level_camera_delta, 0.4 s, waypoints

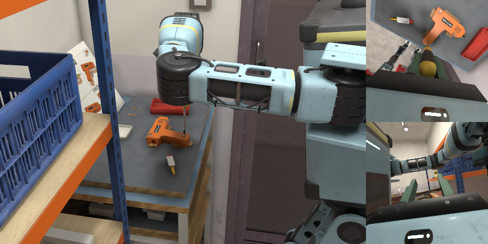R 191 436 991, -42 -48 -77, -87 -3 50, 52. L 7 490 1058, -1 100 0, -10 0 100, 29. Base. Camera 1571, 0 49 87, 100 0 0

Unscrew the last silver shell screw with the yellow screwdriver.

R500500500 L496500497500606499471 B500500500
